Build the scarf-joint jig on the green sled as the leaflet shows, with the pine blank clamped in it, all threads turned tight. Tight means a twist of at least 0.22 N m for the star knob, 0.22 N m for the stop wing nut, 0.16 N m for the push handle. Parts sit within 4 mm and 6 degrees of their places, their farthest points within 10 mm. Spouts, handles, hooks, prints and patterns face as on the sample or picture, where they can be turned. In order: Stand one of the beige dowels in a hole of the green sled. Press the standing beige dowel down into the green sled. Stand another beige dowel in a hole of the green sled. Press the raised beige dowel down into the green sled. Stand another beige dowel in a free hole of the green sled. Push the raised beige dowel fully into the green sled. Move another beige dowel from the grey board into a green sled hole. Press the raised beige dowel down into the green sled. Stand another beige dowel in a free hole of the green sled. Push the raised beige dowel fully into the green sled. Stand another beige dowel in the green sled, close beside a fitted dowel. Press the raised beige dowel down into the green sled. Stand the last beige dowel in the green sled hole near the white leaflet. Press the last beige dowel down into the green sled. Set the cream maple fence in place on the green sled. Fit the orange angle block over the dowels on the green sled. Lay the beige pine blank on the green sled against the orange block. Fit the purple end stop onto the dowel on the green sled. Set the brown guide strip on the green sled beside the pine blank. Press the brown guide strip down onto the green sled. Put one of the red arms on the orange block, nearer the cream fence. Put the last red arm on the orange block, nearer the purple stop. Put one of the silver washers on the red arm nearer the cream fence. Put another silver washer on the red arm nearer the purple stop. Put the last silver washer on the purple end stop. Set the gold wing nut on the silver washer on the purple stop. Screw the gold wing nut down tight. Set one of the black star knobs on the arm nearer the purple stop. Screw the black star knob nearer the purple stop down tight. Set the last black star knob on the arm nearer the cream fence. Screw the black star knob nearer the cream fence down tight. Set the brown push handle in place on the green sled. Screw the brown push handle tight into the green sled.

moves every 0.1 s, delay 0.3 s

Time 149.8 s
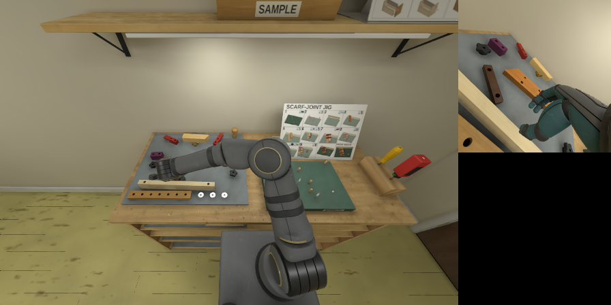C551 R451650340500600499505501600032t513517604i520561605m506562605e525574302 E500549

hold
R500503500
hold
hold
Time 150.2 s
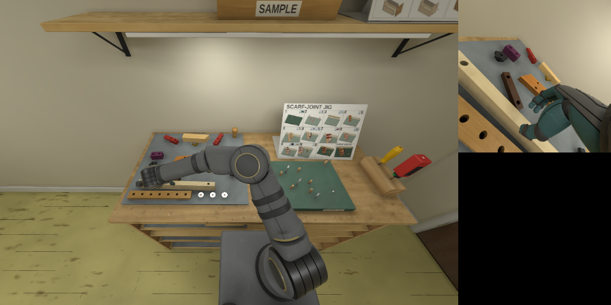C551 R441655337500600500504500600032t513517604i520561605m506562605e516579303 E500549

hold
hold
hold
hold
R502499500
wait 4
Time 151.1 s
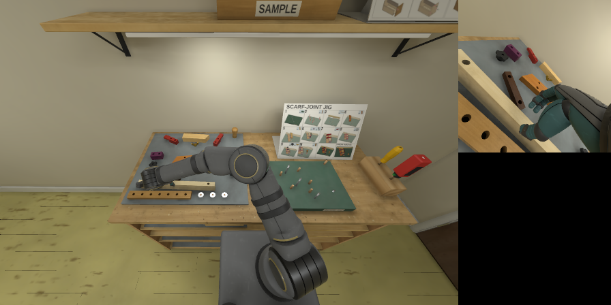C551 R441656337500600500504500600032t513517604i520561605m506562605e516580303 E500549

R502512500t500502500i500498500m500499500
R502523500500499500500t500508499i500496499m499497499
R502528499t500503500i500498500m500499500
R501524500t500499500i500501500
R501515500
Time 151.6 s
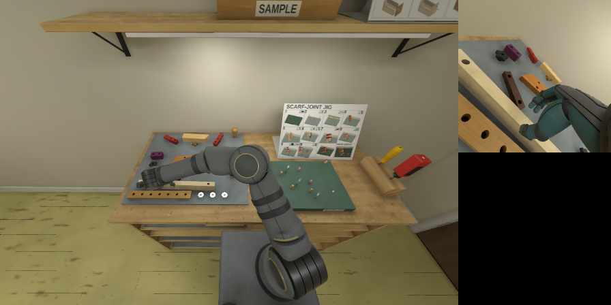C551 R441656337500600500504500600031t513517604i520561605m506561605e516580303 E500549

R501509500
Rt500499500
hold
hold
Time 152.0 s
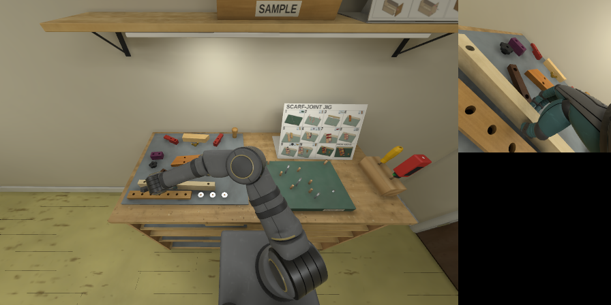C551 R442664337500600500503500600028t513519604i520560605m506560605e514583304 E500549

hold
Rt500504500i500495500m500496500
hold
Rt500504500i500495500m500495500
Rt500504500i500495500m500495500
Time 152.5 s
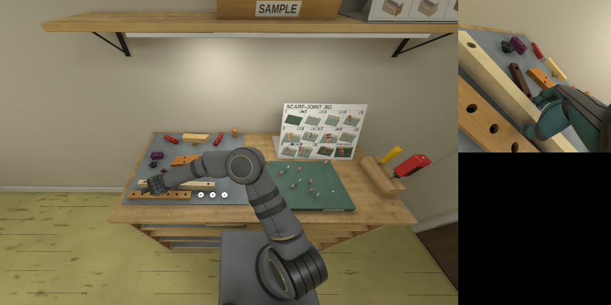C551 R441665337500600500503500600029t513519604i520560605m506560605e514583304 E500549

Ri500495500m500495500
Rt500499500i500499500m499500500
Rt500505499i499497499m499498499
Rt501512497i499495498m499496498
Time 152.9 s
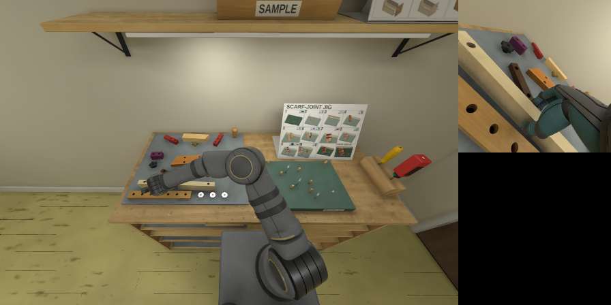C551 R441665337500600500503500600020t513523604i520555606m506555605e514583304 E500549

Rt501517495i499493497m500493497
hold
R501495500t501516495i499492498m500492497
R501486500
R504470501
R508453504e516480494
R518444508e526474493
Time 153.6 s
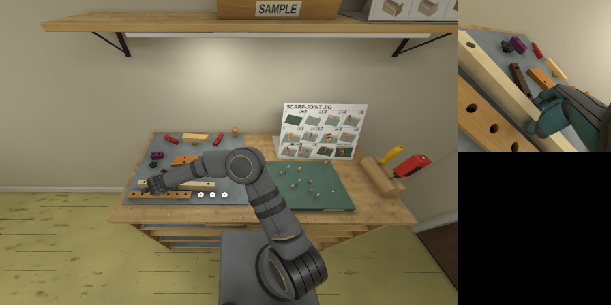C551 R442665337500600500503500600017t513524604i520554605m505554605e514583304 E500549

R532446516
R545458522
R556473528
R562486530
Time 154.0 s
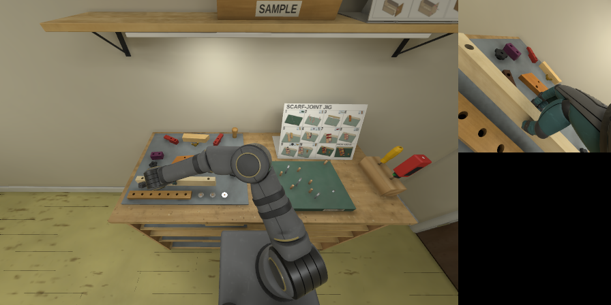C551 R443654338500600500503500600017t513524604i520554605m505554605e518578303 E500549

R565494532499500499500e544482489
R566498532e542485489
R566499532e540488488
R566499531e537489485
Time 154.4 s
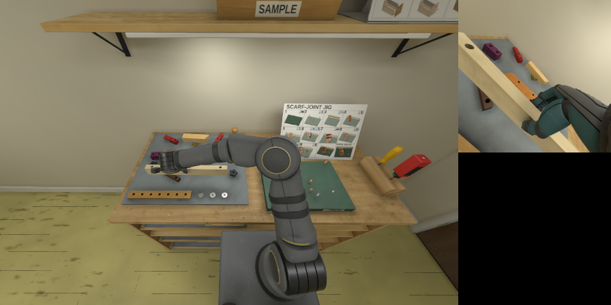C551 R458644345500600500503500600017t513524604i520554605m505554605e532569299 E500549

R567499529e534490483
R568499527e532491482
R569499525e530492481
R569499523500499500500e529494481
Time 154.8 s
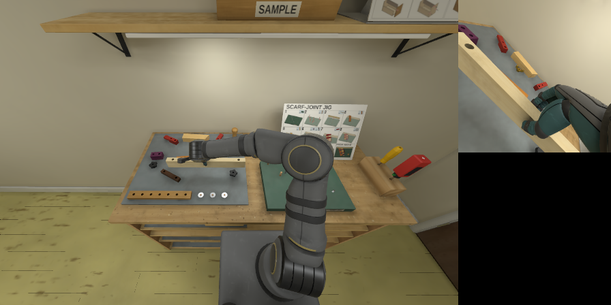C551 R479643355500600499503501600017t513524604i520554605m505554605e544565295 E500549

R570499521e528496481
R571499518e528497481
R571499515e528499481
R572499512e529501481
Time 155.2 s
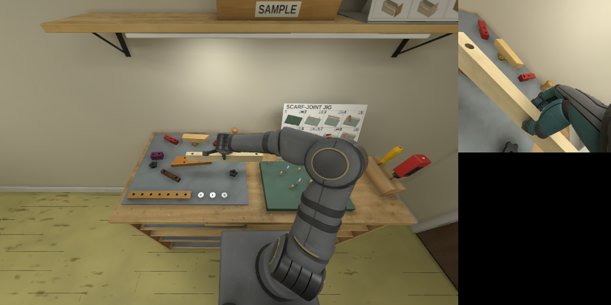C551 R500643363500600500503500600017t513524604i520554605m505554605e554562289 E500549

R572499509e530503482
R572499507e532506481
R573499504
R573499502
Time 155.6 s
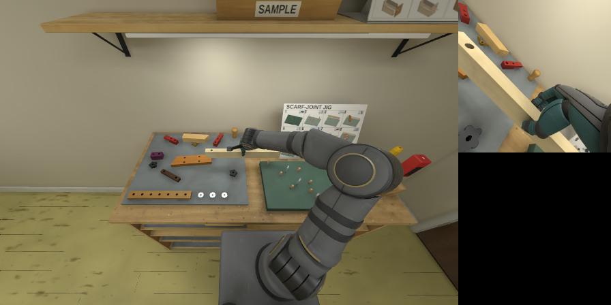C551 R522643369500600500502500600017t513524604i520554605m505554605e563561284 E500549

R573499500500499500500
R572499498e538518479
R572500497e539522479
R572499497
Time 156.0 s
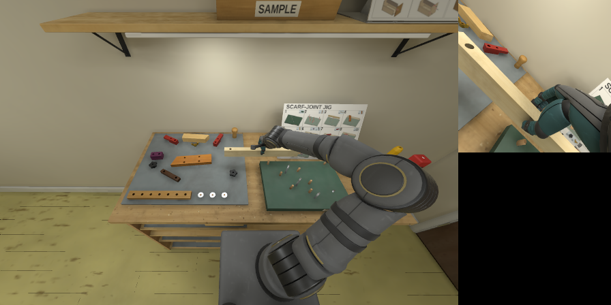C551 R545643370500600500502500600017t513524604i520554605m505554605e573564278 E500549

R573500497
R570503497
R565508497
R551513498e522526492
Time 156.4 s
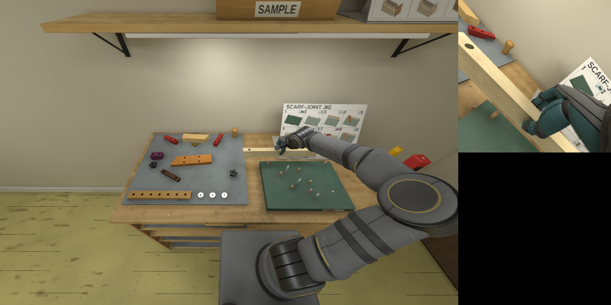C551 R568643369500600500501500600017t513524604i520554605m505554605e585570271 E500549

R533516499e515520496
R516515499
Rt503516495i499492497m500493498
R501504500
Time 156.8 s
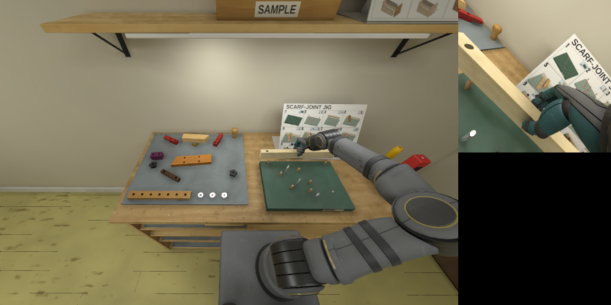C551 R589645369500600500501500600017t513524604i520554605m505554605e594578267 E500549

hold
hold
hold
hold
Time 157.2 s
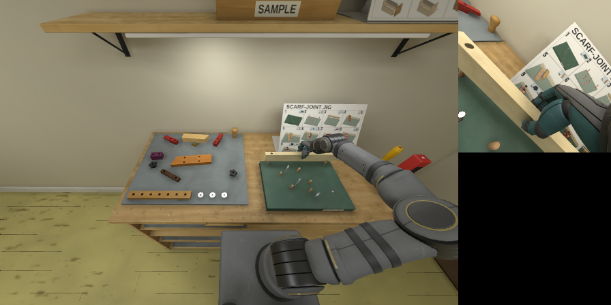C551 R593649368500600500501500600017t513524604i520553605m506554605e596581266 E500549

hold
R499499501
hold
hold
